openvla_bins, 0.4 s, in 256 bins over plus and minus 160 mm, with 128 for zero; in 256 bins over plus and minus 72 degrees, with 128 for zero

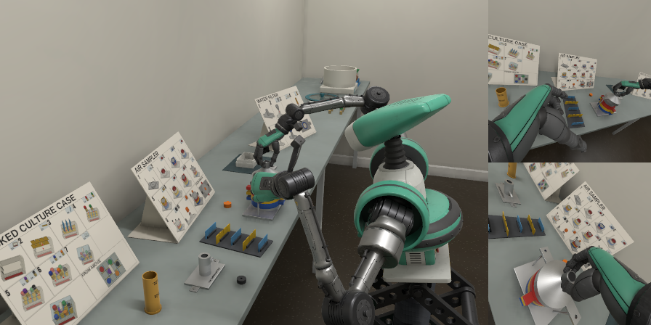R 88 5 1746, -1 93 37, -97 7 -21, 16, tips 16 32 124, 24 61 125, 5 64 125, -10 43 56, -22 41 51. L 79 67 1231, 29 25 92, 94 12 -33, 68, tips 15 9 124, 15 -103 125, 6 -44 74, -10 -40 66, -21 -39 60. Base. Camera 828, -1 -93 -36

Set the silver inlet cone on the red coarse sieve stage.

127 129 129 128 132 130 2 127 127 129 128 129 128 128 128 128 128 128 128 128 128 128 128 128 128 128 128 128 179 128 128 128 128 128 128 128 128 128 128 128 128 128 128 128 128 128 128
